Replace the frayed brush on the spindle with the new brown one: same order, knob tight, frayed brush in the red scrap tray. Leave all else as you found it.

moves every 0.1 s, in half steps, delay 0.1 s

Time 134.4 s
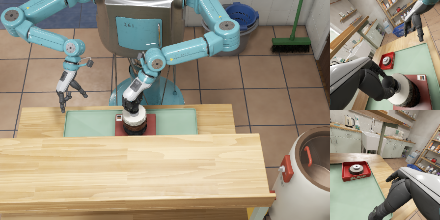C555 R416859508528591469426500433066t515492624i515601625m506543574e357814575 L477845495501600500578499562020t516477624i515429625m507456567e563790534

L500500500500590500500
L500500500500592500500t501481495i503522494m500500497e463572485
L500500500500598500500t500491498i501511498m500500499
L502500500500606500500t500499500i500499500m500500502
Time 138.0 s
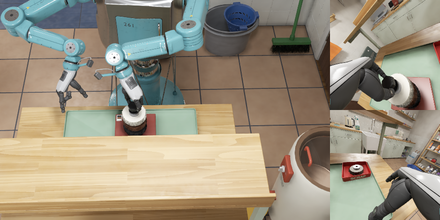C555 R416859508528591469426500433066t515492624i515601625m506543574e357814575 L477845494500600500431500572020t515478624i514430625m507456569e529788532

L500500502502614500500e608498501
L500500502502614500500m500500497
L500500502502614500500e597510512
L500500502500610502500
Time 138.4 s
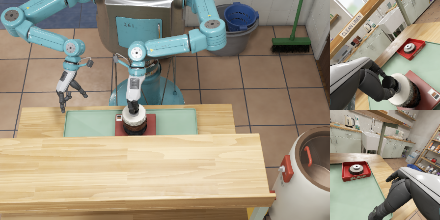C555 R416859508528591469426500433066t515492624i515601625m506543574e357814575 L477845494501600500517500599020t515478624i515430625m507456565e550787532

L500500502500604502500m500499498e563514513
L500500502502596500500
L500500502502590500500t501482496i503522494
L502500500502588500500t501483496i503521494m500499499
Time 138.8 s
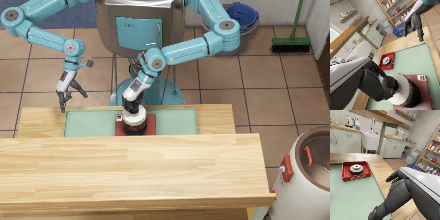C555 R416859508528591469426500433066t515492624i515601625m506543574e357814575 L477845494501600499579500562020t515477624i515429626m507455563e563790534

L500500500502590500500e485562489
L500500500502592500500t501485497i503519495e461578483
L502500500502598500500t500493499i501509499
L502500500502606498500t500499500i500499500m500501500
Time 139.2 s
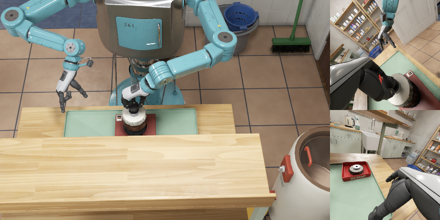C555 R416859508528591469426500433066t515492624i515601625m506543574e357814575 L477845494500600500600500501021t515478624i514429625m507455562e561802532

L502500502500600500500t500501500i500499500
L500502502500582500500t499502500i500499500
L500502502500536500500t500502500i501499500
L500500500498484498500t500503500i501498500
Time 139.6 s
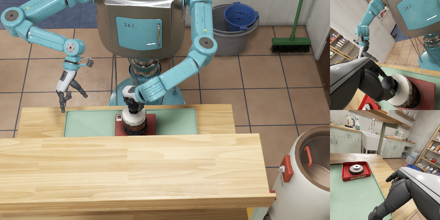C555 R416859508528591469426500433066t515492624i515601625m506543574e357814575 L477845495500600500581501442024t515480624i514427626m507456562e542806530

L502500498498436498500t500506500i501494500m500501505
L502500498500406500500m500501506
L502500500500394502500t500503500m500500506e597490516
L500500502500398502500m500500506
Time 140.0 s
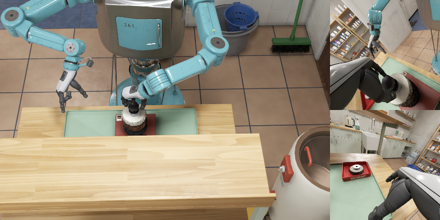C555 R416859508528591469426500433066t515492624i515601625m506543574e357814575 L477845494501600500599499487032t515486624i515421626m507457567e553807531

L498498502500402502500m500500506
R500500500 L498500502500406502500
L500500500500408502500
L500500500502404502500
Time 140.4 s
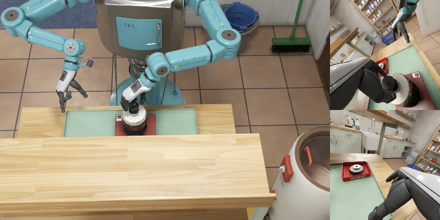C555 R416859508528591469426500433066t515492624i515601625m506543574e357814575 L477845495501600499589499547032t515486624i515421626m507457573e564801533

L500500498500398502500i500501500
L498500498500392500500
L498498498500388500500
L498498500500386500500
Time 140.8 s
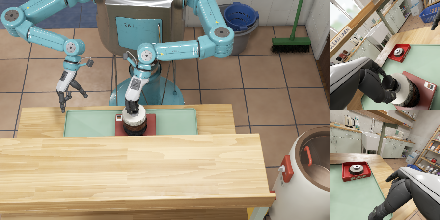C555 R416859508528591469426500433066t515492624i515601625m506543574e357814575 L477845495500600501526499596032t515486624i515421626m507457574e558796532

L500500500500384500500e396494492
L500502500500384498500e394478501
L500502502500384498500e389456513
L500500502500396498500t500494500i500506500e402464518
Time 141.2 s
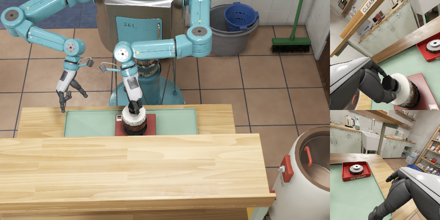C555 R416859508528591469426500433066t515492624i515601625m506543574e357814575 L477846494500600501447499585032t515486624i515421626m507457574e538794530

L500496500500416500500t500490500
L500498500500458500500t500495500i500507500
L500500500500512500500t500496500i500505500
L500500500500560500500t501497499i501507498e549480494
